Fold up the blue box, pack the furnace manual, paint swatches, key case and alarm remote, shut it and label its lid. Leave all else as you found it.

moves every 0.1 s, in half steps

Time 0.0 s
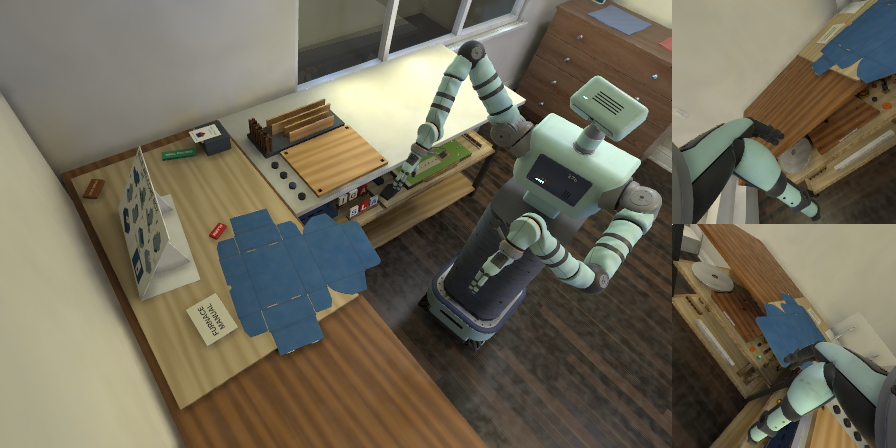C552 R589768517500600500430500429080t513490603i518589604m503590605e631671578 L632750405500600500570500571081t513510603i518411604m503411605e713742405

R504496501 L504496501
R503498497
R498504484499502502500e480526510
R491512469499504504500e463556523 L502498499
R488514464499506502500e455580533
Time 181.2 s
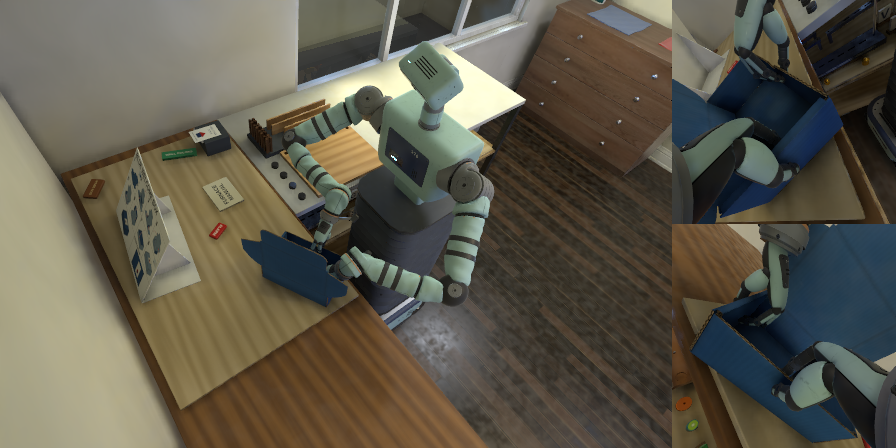C552 R512792449494599491446489416000t512535602i517543604m501546604e483744535 L527796419522597489586476455005t514469604i518451604m504451604e607747392

R505502488500524500500 L480498472499524502500
R506500490500522500500 L481496478498520501500
R503502489502522499500 L481498476498520501500
R503502482502528499500 L473498470498526501500
R502500479501534502500 L465496466498532501500
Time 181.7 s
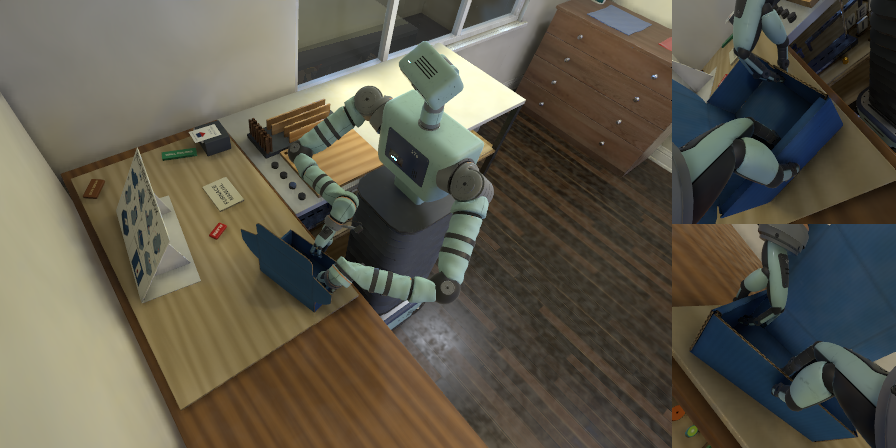C552 R513792445493599493428490431000t512535602i517543604m501546604e490750527 L520796412519597484573476436005t514469604i518451604m504451604e601745392

R502500479501532502500e532522460 L466498468501532502500
R501502481500528500500 L470496473501528502500
R501502487500522500500 L478496481498520501500
R502502493500514500500 L486498487498512501500t499487495
L494496493
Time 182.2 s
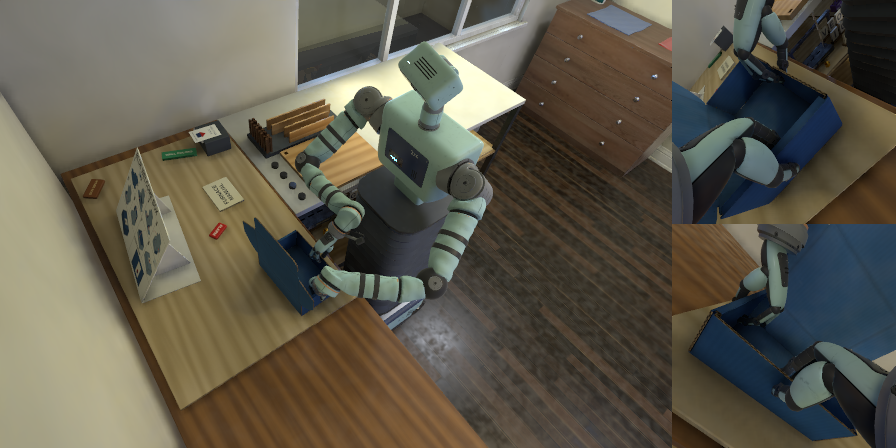C552 R513792440491599494416489446000t512535602i517543604m501546604e497755519 L514796407515597482559476423005t514469604i518451604m504451604e591743395

hold
R503500503500502500500 L499498498
hold
hold
R501496502500500500500 L501496502500500500500
hold
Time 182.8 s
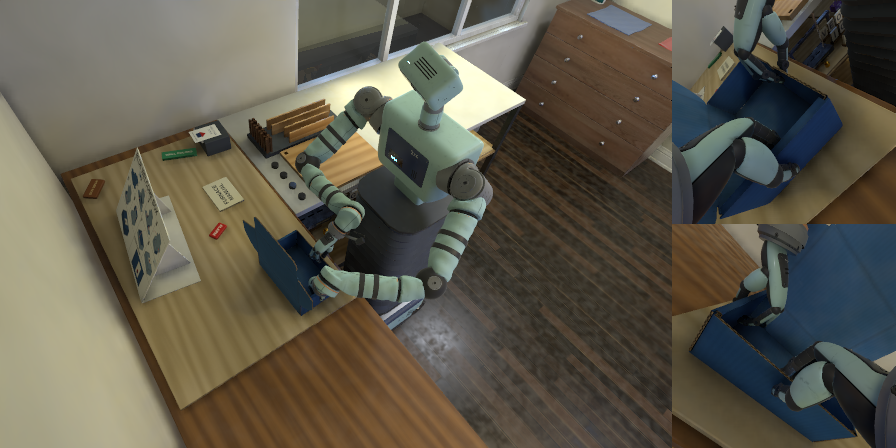C552 R513792440491599494416489446000t512535602i517543604m501546604e497755519 L514796407515597482559476423006t513469604i518452604m504451604e591743395

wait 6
Rt506531481i498478487 Lt500488496
Rt503516493i499489495m502495498 Lt500494498i500504499m500502499
Rt500499500i499500500m500500501 Lt500500499i500499500m500499500
Ri500501500m500501500 Lt500501500
Rt500499500i501501500m499501500 Lt500501500i500498500m500498500
Rt500499500i501502500m499502499 Lt500502500i500498500m500498500
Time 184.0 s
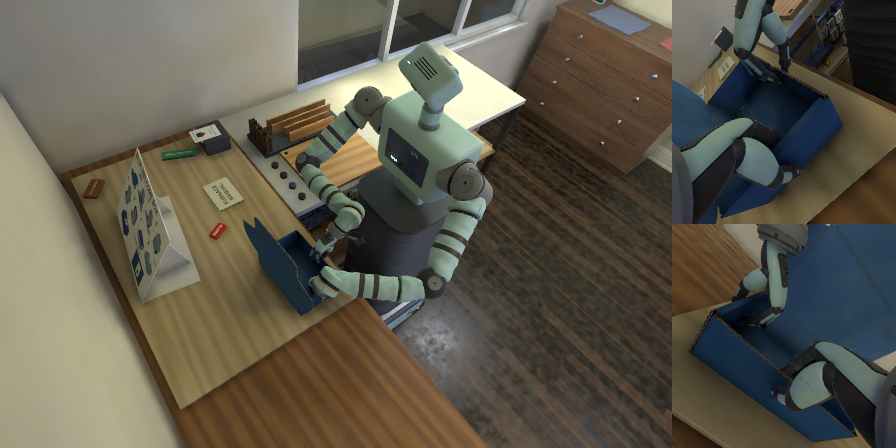C552 R513792440491599494416489446001t512533603i517546605m501548605e497755519 L514796407515597482559476423009t513471604i518450604m504450604e591743395

Rt500497499i500503499m499503499 Lt500503500i500497500m500497500
Rt500489501i500512500m499510500 Lt500506500i500493500m500494500
Ri500511500m502509500 Lt500506501i500494501m500495501
Ri500508501m502506501 L501496504i500497501
R501496502t501497501i500502501m502501501
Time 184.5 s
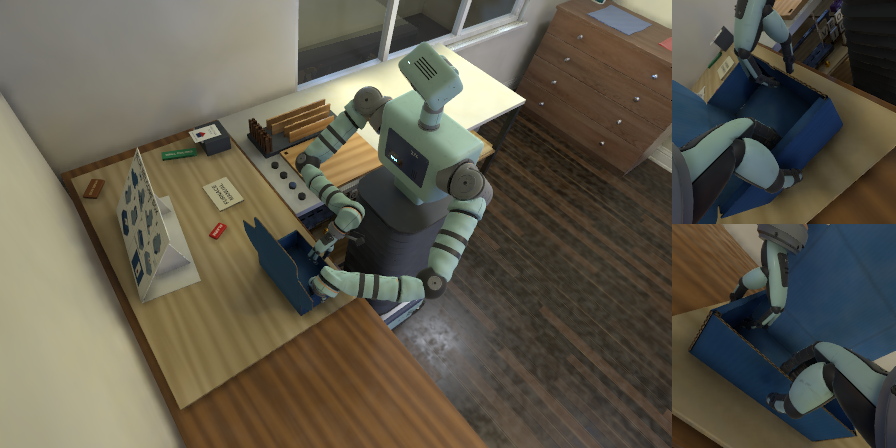C552 R513792440491599494416489446021t512523604i518557605m501557604e497755519 L513796407515597482559476423022t513477604i518442605m504443605e591743395

R501472502t501494501i500505501m502505501 L501472502498500501500t500507500i500495500m500494501
R503436503t500491501i500508500m502508500 L499432498t500509500i500492500m500491501
R503414503t500492500e499488484 L501408498
R501404504e500484477 L502404499m500496500
R501428504e503488480 L501428502500500500500i500498500
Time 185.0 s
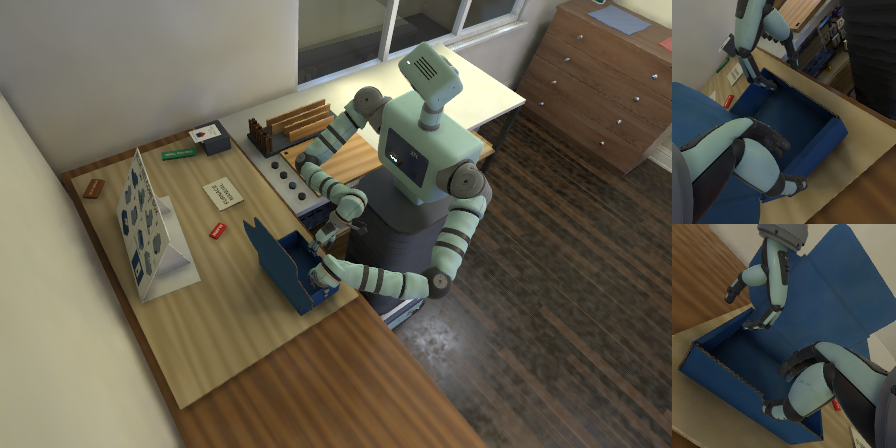C552 R513775440491599494416489446038t512514604i518565605m504565605e497753517 L513779406514597480559476423039t513486605i518435605m504435606e591734391

R502468501 L501466504
hold
L501498502
hold
hold
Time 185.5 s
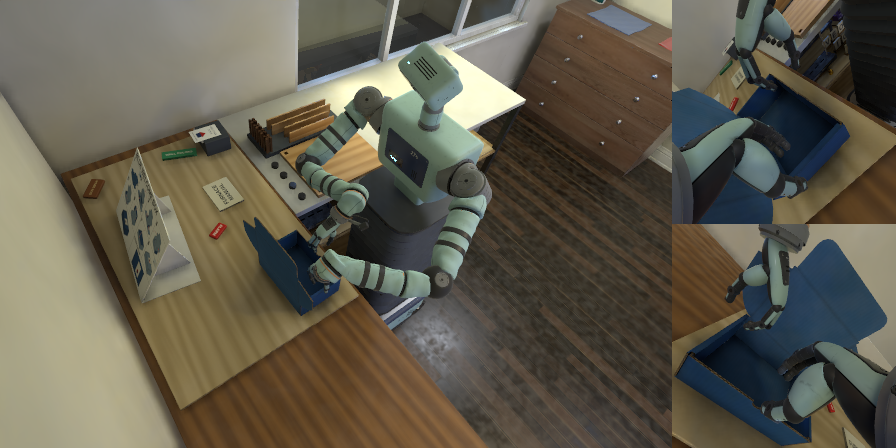C552 R513771440491599494416489446039t513513604i518565605m504565605e498753515 L513775406515597481559476423040t513487605i518434605m504435605e591732390

R501496504
L504498505
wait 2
L501496502
Rt500498501i500504500m500501501
Rt500487501i500516498m500509500
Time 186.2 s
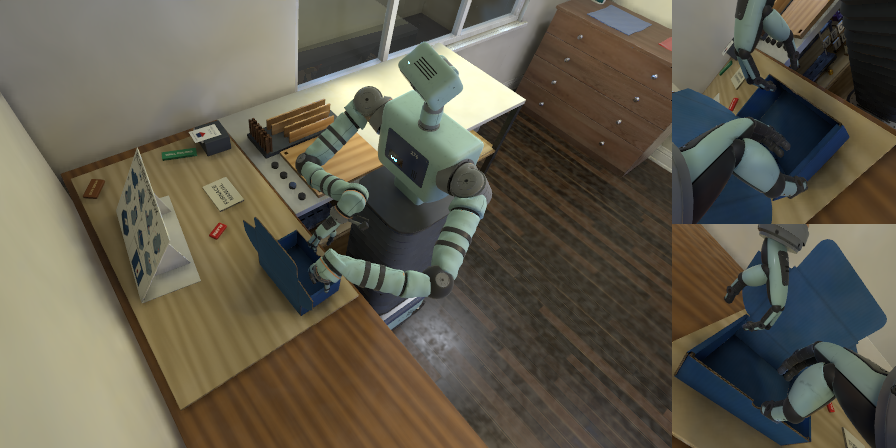C552 R513771440491599494416489447040t512513604i518566605m504566605e498753515 L514775406515597481559476423040t513487605i518434605m504435605e591732390

Rt498471496i500531492m500525496
Rt500463488i500536487m500533491
Rt500469484i500529486m500535486
Rt499482488
Rt501493493m500512493
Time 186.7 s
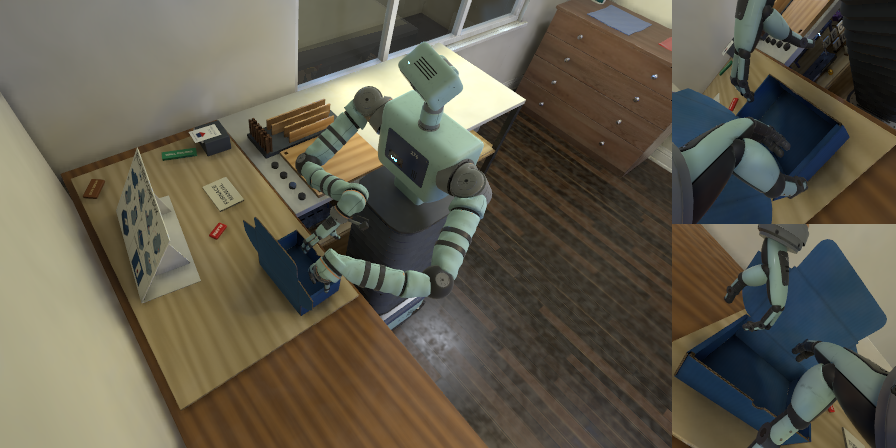C552 R513771440491599494416489446080t512472592i518608591m504606594e498753515 L514775406515597481559476423040t513487605i518434605m504435605e591732390

Rt501497497
Rt501499499m500500501
R476502524i500499501m500499501 L524498481501484504500
R433510556501498498500t500501501 L561498445503458512500
R410514578 L584498424505442517500
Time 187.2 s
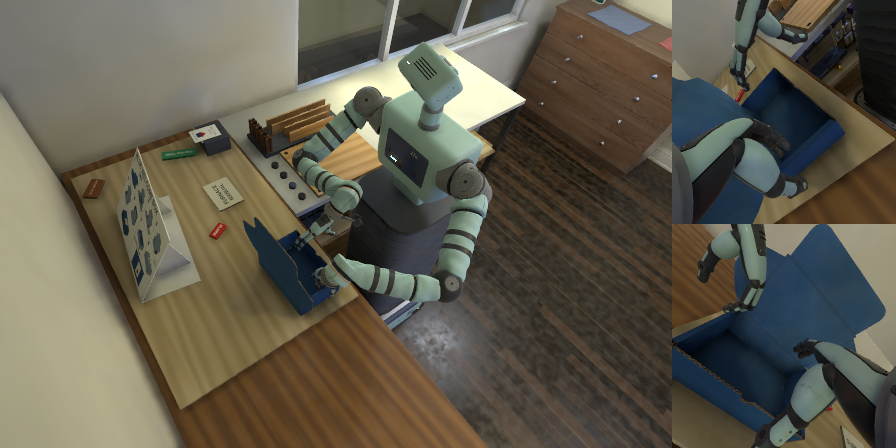C552 R506773446492600495417490446080t513470590i518609590m504609592e493752523 L520775400513598484571479433040t513487605i518434605m504435605e601733387

R405514583501498498500e445476613 L589500419505438519500
R405514581503498497500e456468614 L590500420507438517500
R403514582503498497500e470468613 L589500419507438517500
R403514582501496498500e480466612 L589502419507438517500
R405516581501496498500e488464605 L590502420507438517500
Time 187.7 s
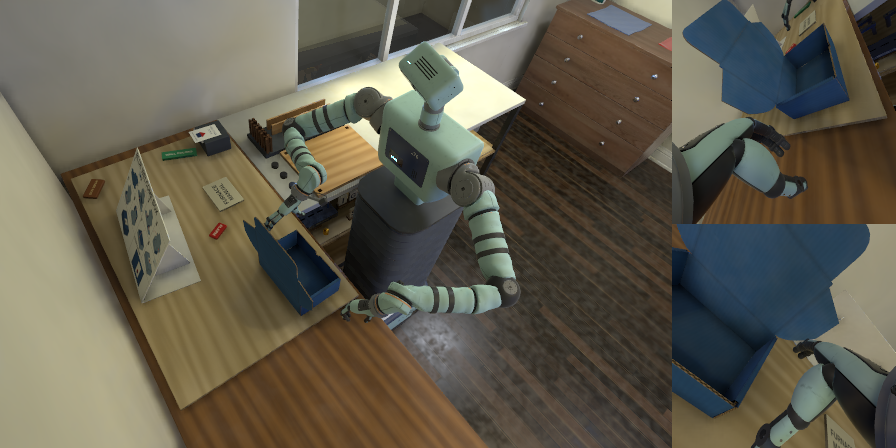C552 R479777468494600496418493443080t513470590i518608591m504609592e482744555 L544776378502600495599497485040t513487605i518434605m504435605e638729385

R405516581501498498500 L589502419505438517500
R402514580501498498500 L587502419504438515500
R402514580501498498500 L565500442503456512500
R405516581501498498500 L528498475500482506500
R403518582501498498500
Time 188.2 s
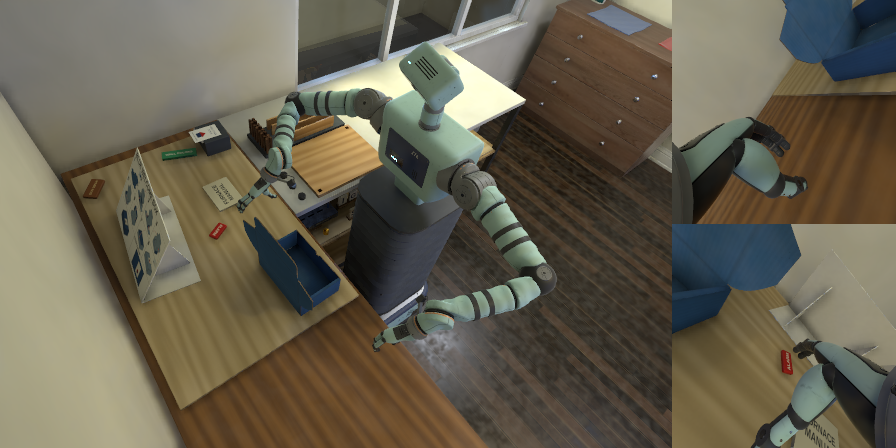C552 R452782490497600498419496441080t513470590i518608591m504609592e483734579 L562777361491600497595510529040t513487605i518434605m504435605e657721390

R402516580501498498500
R404514579502498499500 L501498502499500498500
R406514581502496499500
R405514581501496498500 L503496503500500500500
R405514581
